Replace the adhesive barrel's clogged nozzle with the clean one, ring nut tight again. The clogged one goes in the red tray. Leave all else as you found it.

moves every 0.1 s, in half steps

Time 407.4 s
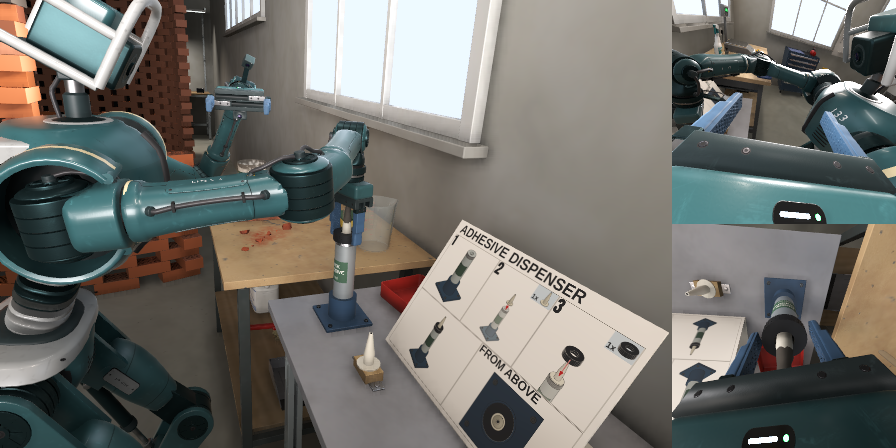C520 R509590472500600500447500585066e492542398 L450524491517511402401497483110e408584557

R500502500500608500500
R500500500500608502500
R500500500500602502479
R500500500500566500500
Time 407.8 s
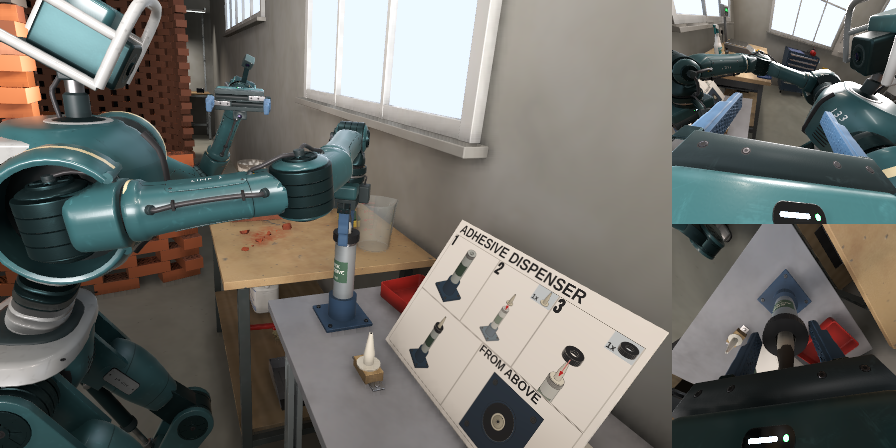C520 R509590472500600500524501597066e492541398 L450524491517511402401497483110e408584557

R500500500500518500500
R500500498500458500500
R501498496500412500500
R501498496498392500500
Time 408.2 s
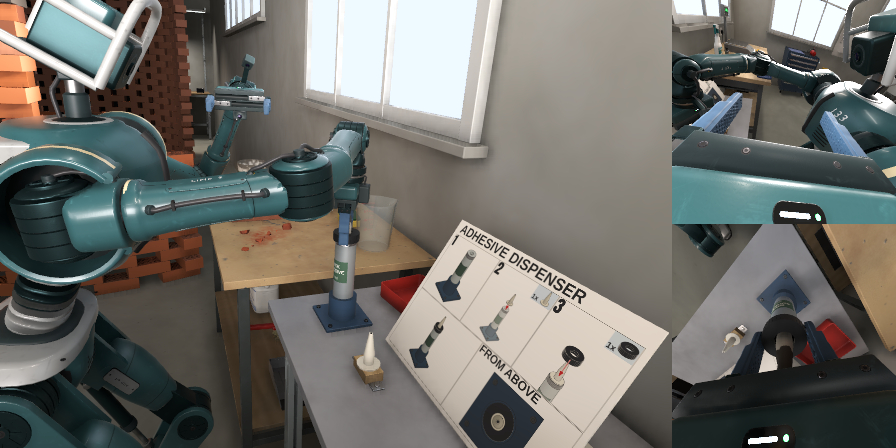C520 R509590472500600500502500600056e492541398 L450524491517511402401497483110e408584557

R500498498500388500500
R500498498500388500500
R500498498500390498500
R500498498500390498500
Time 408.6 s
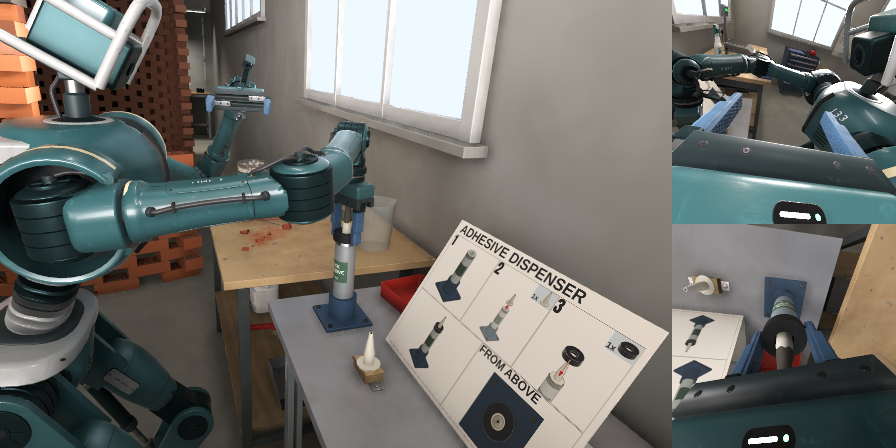C520 R509590472500600500428500569056e492542398 L450524491517511402401497483110e408584557

R500498500500388500500
R500498500500388500500
R498496500500390498500
R498496500500390498500
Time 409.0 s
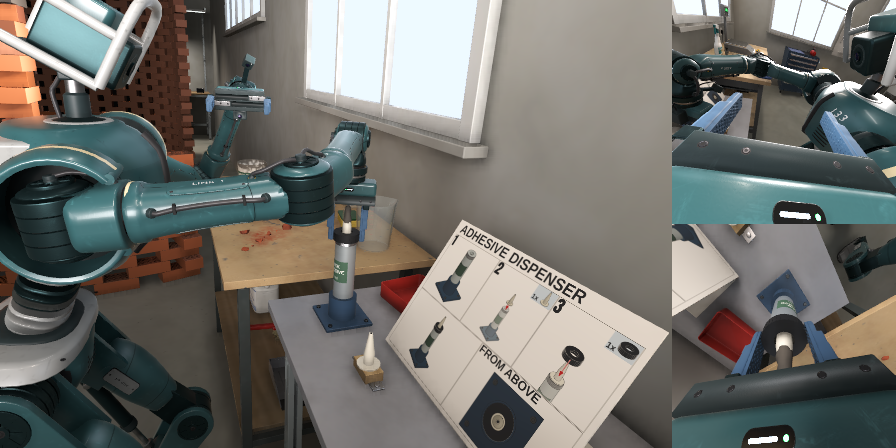C520 R509590472500600500400500493056e492543398 L450524491517511402401497483110e408584557

R498496502500390498500
R496496501500390498500
R496496501500388498500
R496496499500388498500
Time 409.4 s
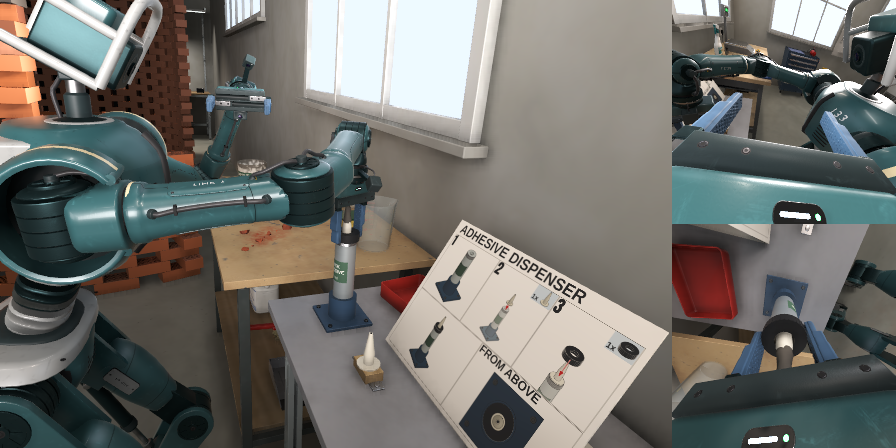C520 R510590472500600500438500422056e492543399 L451524491517511402401497483110e408584557

R494496499500388500500
R494496499500388500500
R494496499500388500500
R494494499500390500500
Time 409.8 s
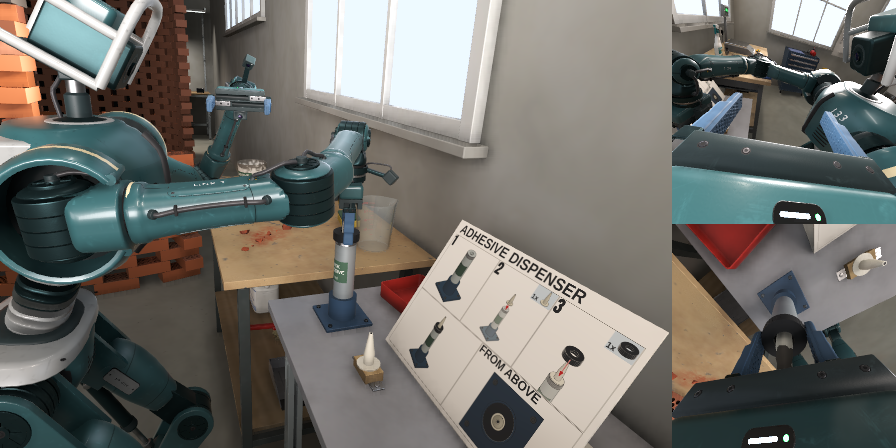C520 R510590472500600500516500401056e492543399 L451524491517511402401497483110e408584557

R495494497500390500500
R495494497500388500500
R495494495498396502500
R495494495498436502500
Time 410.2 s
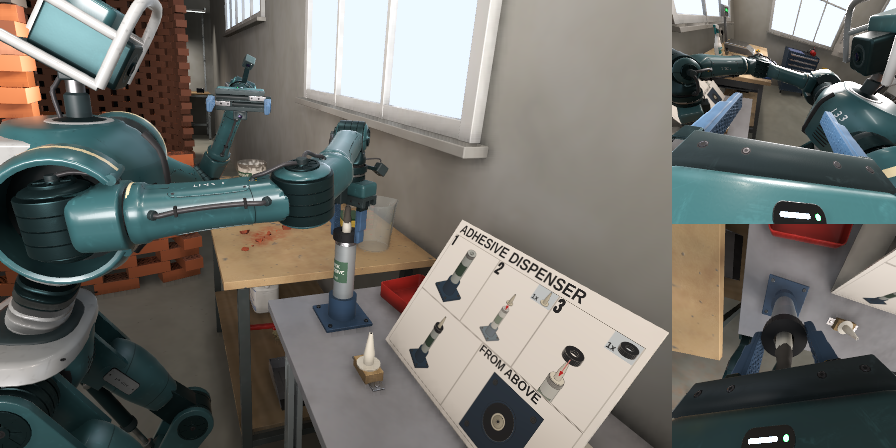C520 R510589472500600500577500437056e492544399 L450524491517511402401497483110e408584557

R495498495498478500500
hold
R495500497500500502500
hold
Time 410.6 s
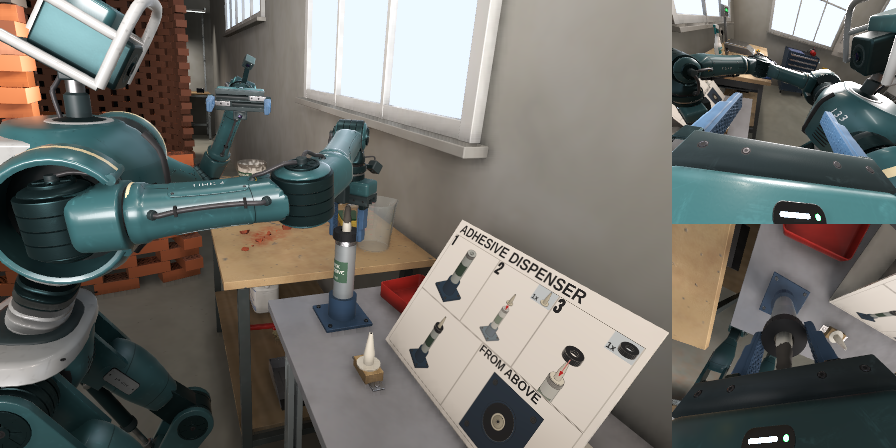C520 R510589472501600501588499452056e492544398 L450524491517511402401497483110e408584557

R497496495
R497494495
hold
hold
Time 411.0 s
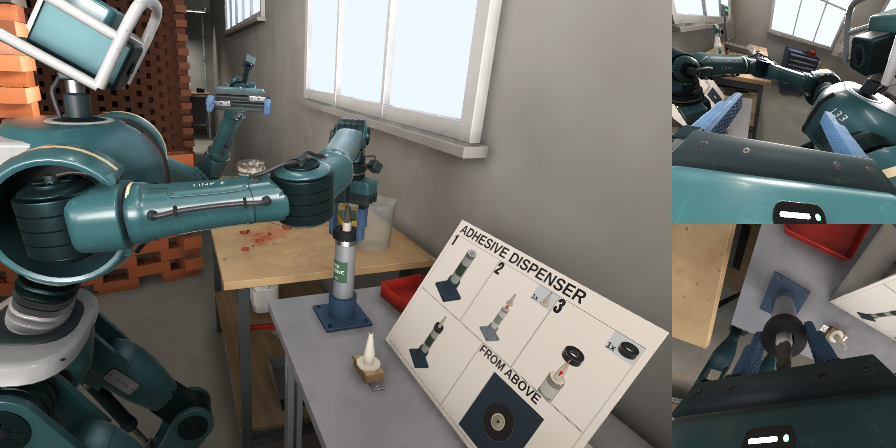C520 R509588472500600500588500453056e492543398 L450524491517511402401497483110e408584557

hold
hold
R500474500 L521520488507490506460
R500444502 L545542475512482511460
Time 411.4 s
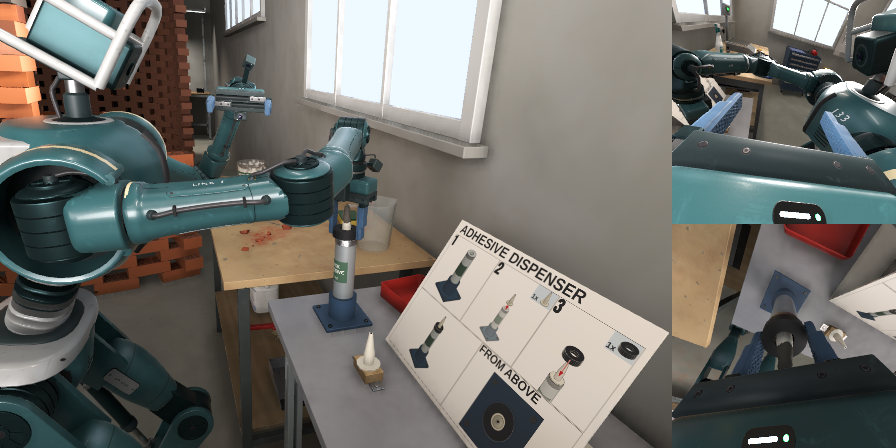C520 R509586472500600500588500452056e492542399 L452526490519513403402496480108e408584558

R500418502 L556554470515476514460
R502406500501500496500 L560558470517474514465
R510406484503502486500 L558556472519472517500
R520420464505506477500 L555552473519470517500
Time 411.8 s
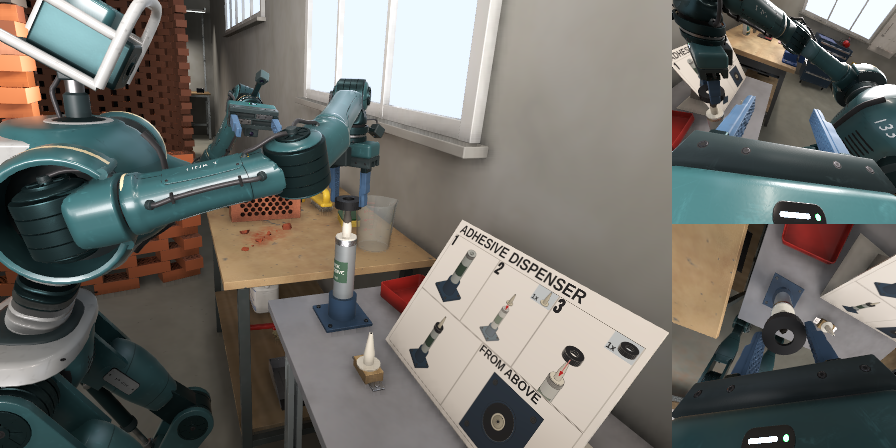C520 R510567471505600501588496452056e490532399 L465538484534528410408489462072e407581559

R533452434506506475500 L552548477519470517500
R542482413505506477500 L548546480519472517500
R546496404505506479500 L545542481517470514500
R546498404505504479500 L541538483516468510500
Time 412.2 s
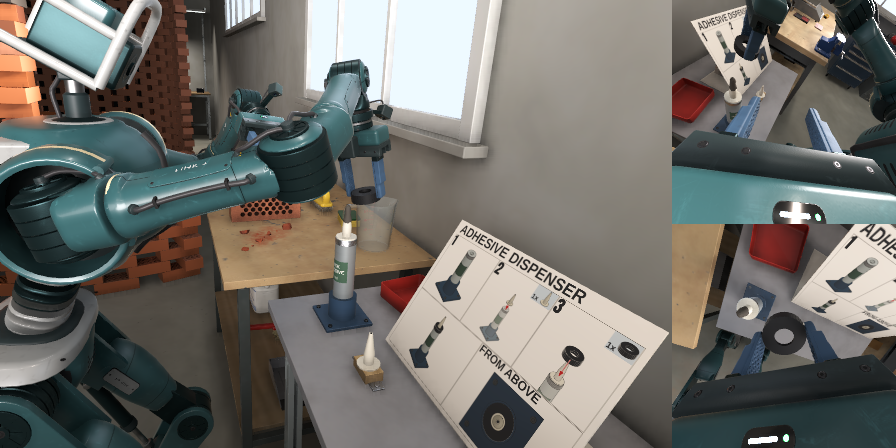C520 R519561454523597505583483447056e491529380 L475548479547545424420485441064e411574560

R544498403505504479500 L538536486514466509500
R545498401505506479500 L538536488512466509500
R545498401505506479500 L542538487512466509500
R544498403503504478500 L546542486514466509500
